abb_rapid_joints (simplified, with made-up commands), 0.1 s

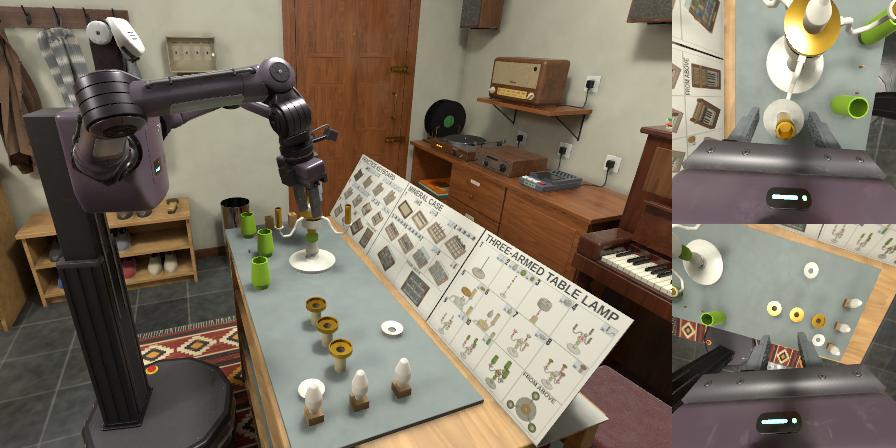R joints 146 53 -136 89 -80 31 87, 530 -360 371, 18 11 -98, 53 -85 0, 39. L joints 108 37 -117 85 -58 25 63, 577 151 198, 6 -31 -95, -98 -18 0, 70. Torso joints 757. Base. Camera 450 -1202 714, 15 90 -41, 99 -16 1
T_ROB_R: MoveAbsJ [145.7,52.9,-135.8,89.2,-80.1,31.0,87.2], v10, fine, tool0;
T_ROB_R: g_MoveTo 38.6;
T_ROB_L: MoveAbsJ [108.2,36.9,-117.2,84.6,-58.3,24.8,62.6], v10, fine, tool0;
T_ROB_L: g_MoveTo 69.8;
Set_torso [757.3];
Set_base [0.0,0.0,0.0];

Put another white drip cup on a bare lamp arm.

T_ROB_R: MoveAbsJ [144.3,53.0,-135.4,88.8,-78.6,30.2,88.1], v60, fine, tool0;
T_ROB_R: g_MoveTo 77.6;
T_ROB_L: MoveAbsJ [109.2,37.3,-116.9,84.8,-59.4,25.5,62.3], v40, fine, tool0;
